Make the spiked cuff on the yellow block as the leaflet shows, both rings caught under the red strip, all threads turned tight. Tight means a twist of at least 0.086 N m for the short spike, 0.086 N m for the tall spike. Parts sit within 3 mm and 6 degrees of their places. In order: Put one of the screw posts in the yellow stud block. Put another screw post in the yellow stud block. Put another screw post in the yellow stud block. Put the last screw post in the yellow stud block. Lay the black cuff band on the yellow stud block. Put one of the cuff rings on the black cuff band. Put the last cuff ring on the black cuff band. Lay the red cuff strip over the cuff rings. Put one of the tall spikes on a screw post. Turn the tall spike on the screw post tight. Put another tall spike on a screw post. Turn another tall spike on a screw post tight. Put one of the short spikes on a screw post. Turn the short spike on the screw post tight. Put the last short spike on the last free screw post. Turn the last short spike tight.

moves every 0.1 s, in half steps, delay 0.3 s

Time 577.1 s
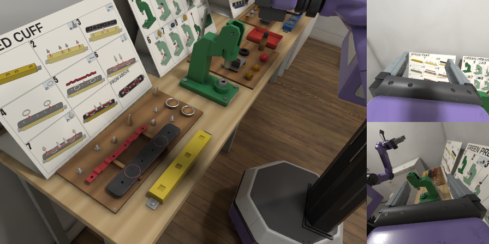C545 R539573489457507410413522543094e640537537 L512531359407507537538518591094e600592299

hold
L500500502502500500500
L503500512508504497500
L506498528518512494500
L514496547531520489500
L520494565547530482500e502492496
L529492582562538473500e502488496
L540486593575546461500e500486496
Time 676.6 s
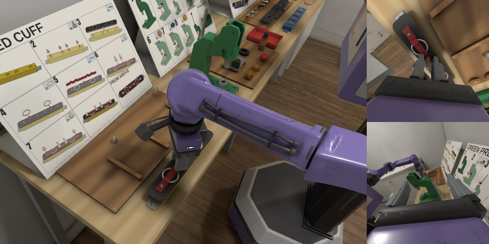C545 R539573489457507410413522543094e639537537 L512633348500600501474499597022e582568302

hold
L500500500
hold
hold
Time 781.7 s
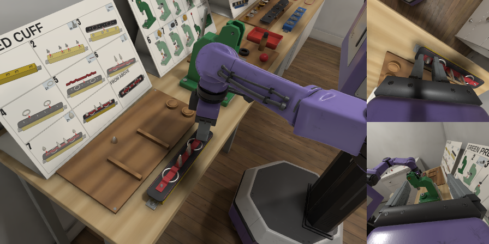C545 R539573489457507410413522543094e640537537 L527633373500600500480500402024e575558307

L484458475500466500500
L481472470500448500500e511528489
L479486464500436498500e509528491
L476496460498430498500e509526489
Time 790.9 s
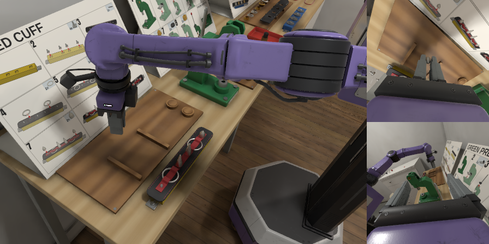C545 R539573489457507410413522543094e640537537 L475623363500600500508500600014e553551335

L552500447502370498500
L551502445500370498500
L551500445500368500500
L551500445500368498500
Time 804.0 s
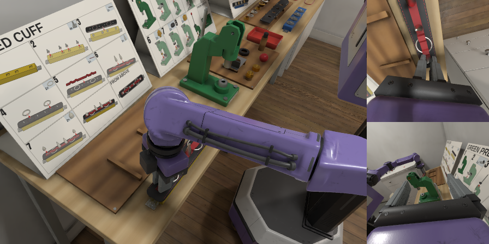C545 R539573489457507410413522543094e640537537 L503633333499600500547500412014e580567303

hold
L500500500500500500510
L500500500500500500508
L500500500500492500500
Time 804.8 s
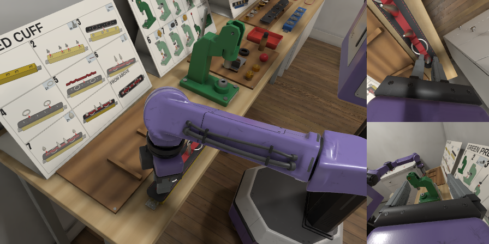C545 R539573489457507410413522543094e640537537 L502633333499600500529500404022e580567303

L500500500500364500500
L500500500500364500500
L500500500500364500500
L500500500500364500500
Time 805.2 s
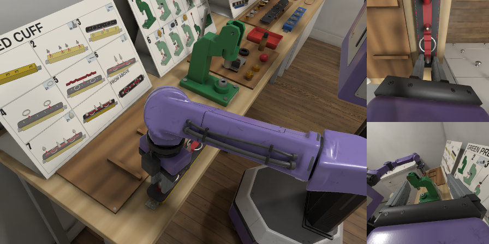C545 R539573489457507410413522543094e640537537 L503632333500600500573500432022e580567303

L500500500500364500500
L500498500500364500500
L500498500500362500500
L500500500500362500500
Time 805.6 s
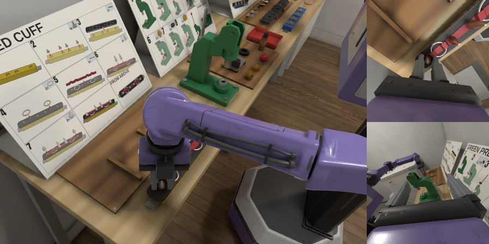C545 R539573489457507410413522543094e640537537 L503632333500600499598500519022e580566303

L500500500500364500500
L500500500498364500500
L500500500498364500500
L500500500500364500500
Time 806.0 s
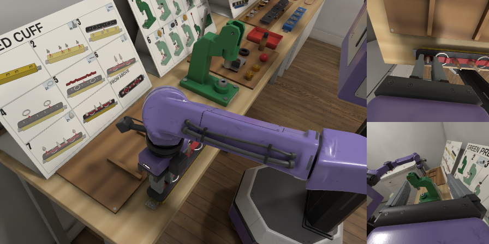C545 R539573489457507410413522543094e640537537 L503632333501600500551500586022e580566303

L500500500500364500500
L502500500500364500500
L502500500500364500500
L500500502500364500500
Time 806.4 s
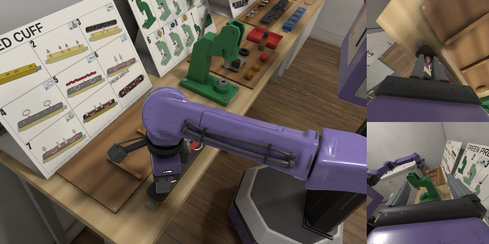C545 R539573489457507410413522543094e640537537 L503632333501600500471500596022e580566303

L500500500500364500500
L500500500500364500500
L500500500500362500500
L500500500500362500500
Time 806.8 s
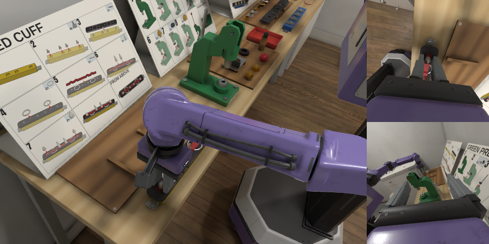C545 R539573489457507410413522543094e640537537 L503632333500600501410500543022e580567303

L500500500500364498500
L500498500500364498500
L500498500500364500500
L500500500500370500500
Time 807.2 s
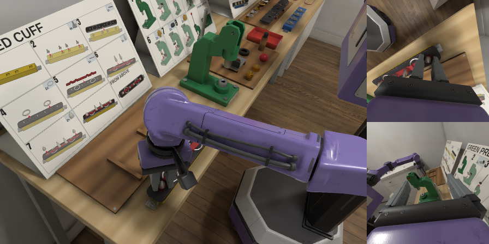C545 R539573489457507410413522543094e640537537 L503632333499600500408500462022e580567303

L500500500500410500500
L500500500500454500478
hold
hold
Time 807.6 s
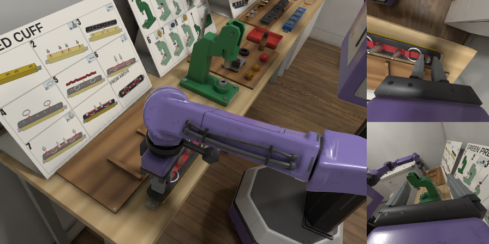C545 R539573489457507410413522543094e640537537 L503632333500600500465500406022e580567303

hold
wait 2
L502500500500546500500
L502500500500592500500
L500500500500626500500
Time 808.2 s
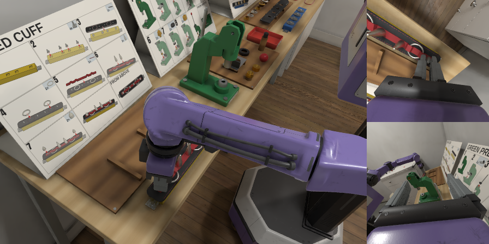C545 R539573489457507410413522543094e640537537 L502632333500600500485500401014e580567303

L500500500500634500500
L500500500500636500500
L500500500500638500500
L500500500500638500500
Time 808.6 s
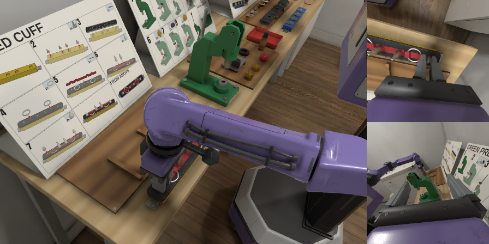C545 R538573489457507410413522543094e640537537 L503632333499600500453500412014e581567303

L500500500500636500500
L502500500500636500500
L502500500500636500500
L500500500500636500500
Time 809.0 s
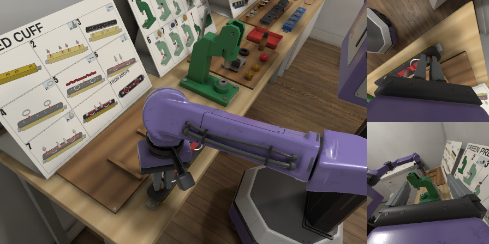C545 R539573489457507410413522543094e640537537 L503632333500600501403500475014e580567303

L500500500500636500500
L500500500500636500500
L500500500500638500500
L500500500500638500500
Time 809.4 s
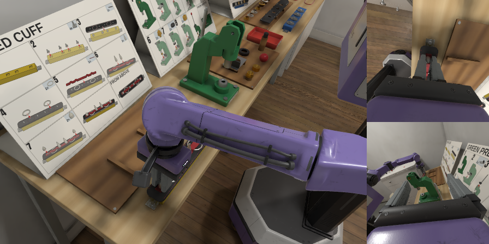C545 R538573489457507410413522543094e640537537 L503632333501600500422500563014e580566303

L500500500502636500500
L500500500502636500500
L500500500502636500500
L500500500500636502500
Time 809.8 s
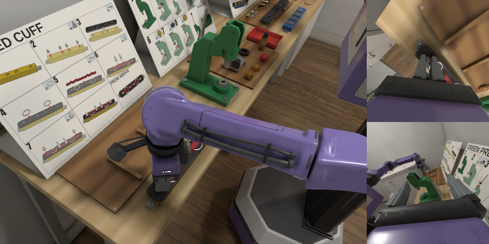C545 R539573489457507410413522543094e640537537 L503633333501600499495501600014e580566303

L500500500500636502500
L500500500500636500500
L500500500500636500500
L500500500500636500500
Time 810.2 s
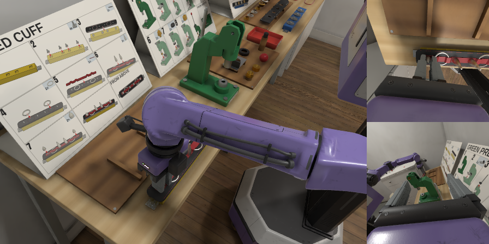C545 R539573489457507410413522543094e640537537 L503633333501600500563500578014e580566303

L500500500500636500500
L500500500500638500500
L500500500500638500500
L500500502500636500500
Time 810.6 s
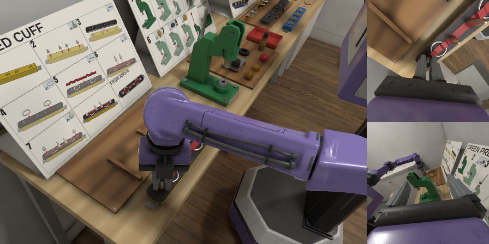C545 R539573489457507410413522543094e640537537 L503633333500600499600500506014e580567303

L500500502500628500500
L500500500500590500500
L500500500500546500500
hold
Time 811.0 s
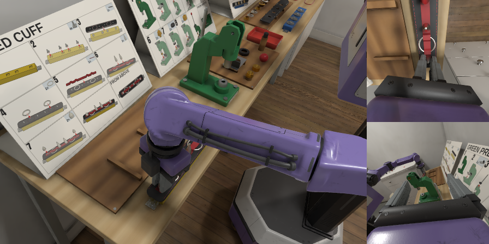C545 R539573489457507410413522543094e640537537 L503633333499600500563500423014e581567303

hold
hold
L500500500500500500510
L500500500500500500508
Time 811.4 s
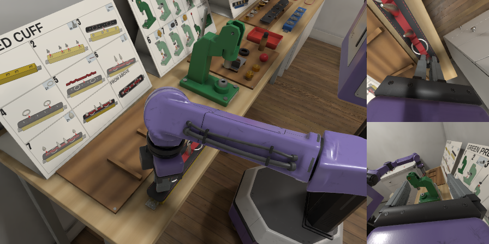C545 R539573489457507410413522543094e640537537 L502633333499600500529500404014e581567303

hold
hold
L502498500500492500500
L502498500500454500500
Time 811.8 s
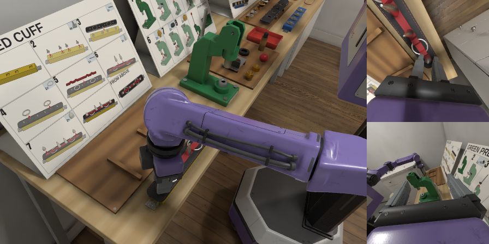C545 R539573489457507410413522543094e640537537 L502633333499600500528500404022e580567303

L500498502500410500500
L500498502500378500500
L500498500500366500500
L500500500500364500500
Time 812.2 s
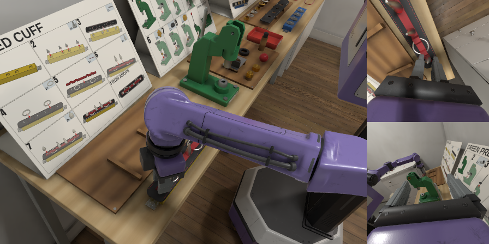C545 R539573489457507410413522543094e640537537 L503632333499600500543500410022e581567303

L500500500500364500500
L500500500500364500500
L500500500500364500500
L500500500500364500500
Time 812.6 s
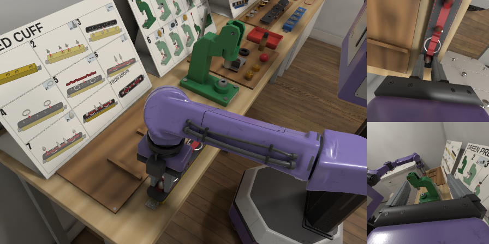C545 R539573489457507410413522543094e640537537 L503632333500600499595500468022e580567303

L500500500500364500500
L500498500500364500500
L500498500500364500500
L500500500500364500500
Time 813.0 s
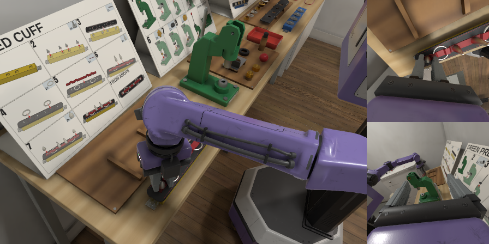C545 R539573489457507410413522543094e640537537 L503632333500600499592500539022e580566303

L502500500500364500500
L502500500500364500500
L500500500498364500500
L500500500498364500500
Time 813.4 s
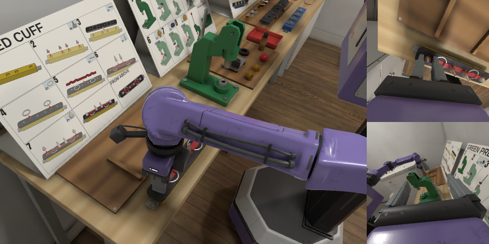C545 R539573489457507410413522543094e640537537 L503632333501600500523500597022e580566303

L500500500500364500500
L500500500500364500500
L500500500500364500500
L500500500500364500500
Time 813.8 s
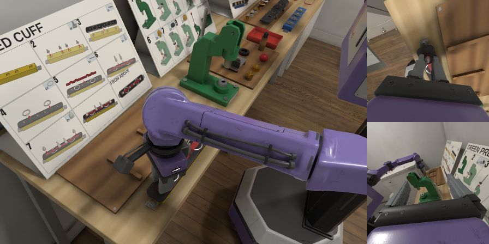C545 R539573489457507410413522543094e640537537 L503632333500600500443500582022e580567303

L500500502500364500500
L500500500500364500500
L500500500500364500500
L500500500500364500500
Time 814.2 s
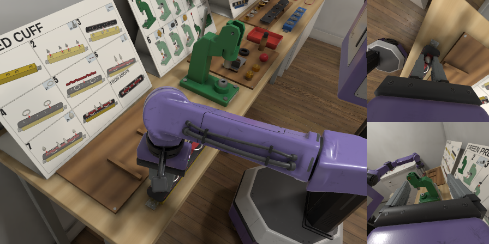C545 R539573489457507410413522543094e640537537 L503632333500600501401500514022e580567303

L500500500500364500500
L500500500500364500500
L500498500500370500500
L502498500502410500500
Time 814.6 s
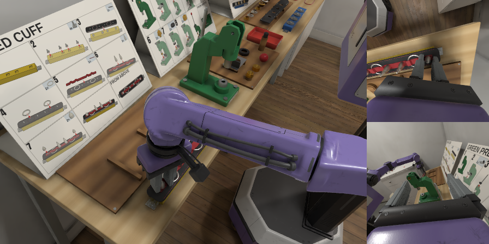C545 R539573489457507410413522543094e640537537 L503632333499600500423500436022e580567303

L502500500502454500478
hold
hold
hold
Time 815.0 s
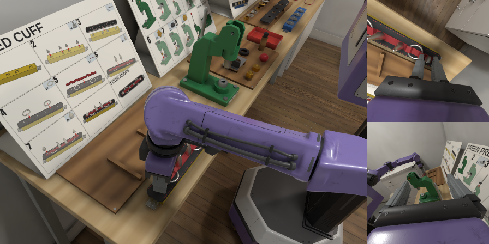C545 R539573489457507410413522543094e640537537 L503632333499600500481500402022e581567303

hold
L500500500
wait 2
L500500500500546500500
L500500500500592500500
L500500500500626500500
L500500500500634500500
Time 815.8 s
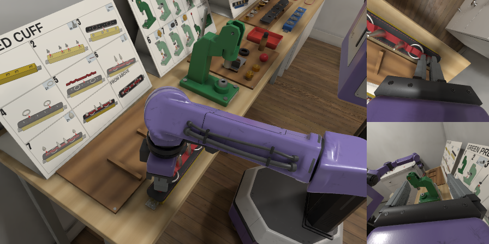C545 R539573489457507410413522543094e640537537 L503632333499600501483500401014e581568303

L500500502500636500500
L500500502500636500500
L500500502500636502500
L500500500500636502500
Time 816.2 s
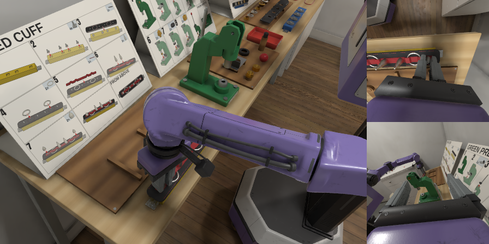C545 R539573489457507410413522543094e640537537 L503632333500600501421501438014e581567303

L500500500500636502500
L500500500500636500500
L500500500500636500500
L500500502500636500500
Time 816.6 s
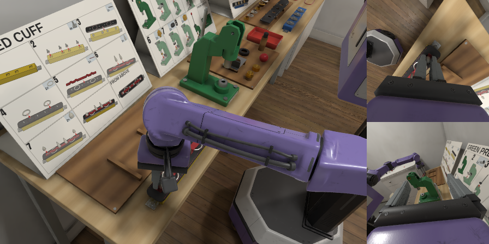C545 R539573489457507410413522543094e640537537 L503632333500600501400500506014e580567303

L500500502500636500500
L500500502500636500500
L500500502502636500500
L502500500502636500500
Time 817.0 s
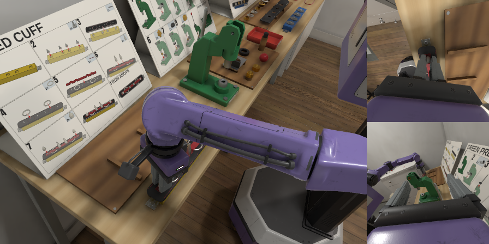C545 R539573489457507410413522543094e640537537 L503632333501600500446500584014e580566303

L502500500502636500500
L502500500500636500500
L500500500500636500500
L500500500500636500500
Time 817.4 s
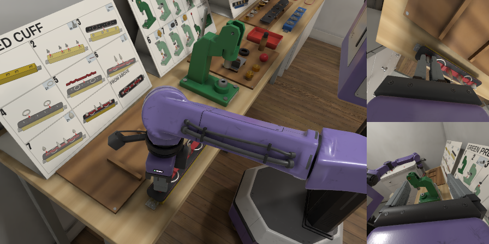C545 R539573489457507410413522543094e640537537 L503632333501600500516500599014e580566303

L500500500502636500500
L500500500500636500500
L500500500500636500500
L500500500500636500500
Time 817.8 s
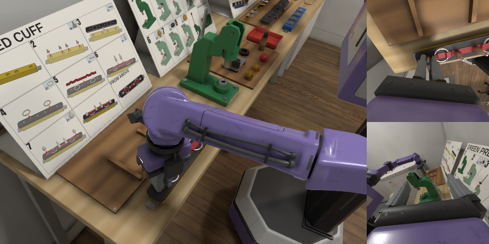C545 R539573489457507410413522543094e640537537 L503632333500600499589501546014e580566303

L500500500500636500500
L500500500500636500500
L500500500500636500500
L500500500500628500500
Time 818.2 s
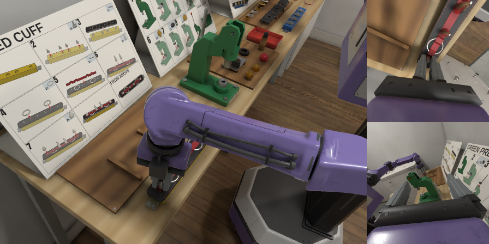C545 R539573489457507410413522543094e640537537 L503632333499600500594500465014e580567303

L500500500500590500500
hold
hold
hold
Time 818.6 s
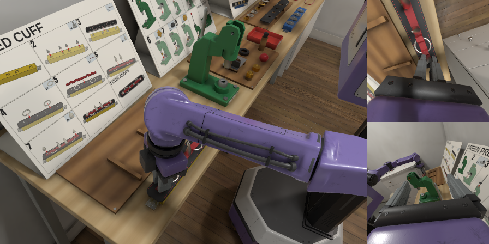C545 R539573489457507410413522543094e640537537 L503632333499600500540501409014e581567303

hold
L500500500498500500510
L500500500500500500508
hold
